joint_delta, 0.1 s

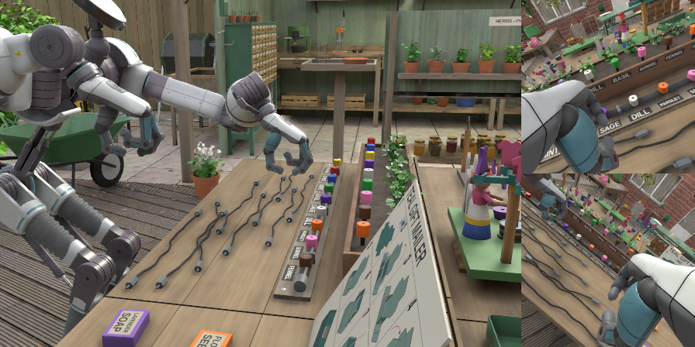R joints 115 105 -65 117 96 -64 5, 550 -574 237, 0 0 -100, 99 16 0, 9, tips 24 38 133, 26 80 135, 8 54 93. L joints 105 9 -66 91 37 -88 74, 811 -203 104, -1 -20 -98, -100 -2 1, 9, tips 24 -37 133, 26 -79 136, 8 -54 93. Torso joints 290. Base. Camera 1034 -1515 499, -21 94 -28, 98 22 -1

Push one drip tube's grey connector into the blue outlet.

R500500500500501501500501t500500500i500500500m500500500 L483479485459472540506501t500500499i500500499m500500500 B500500500
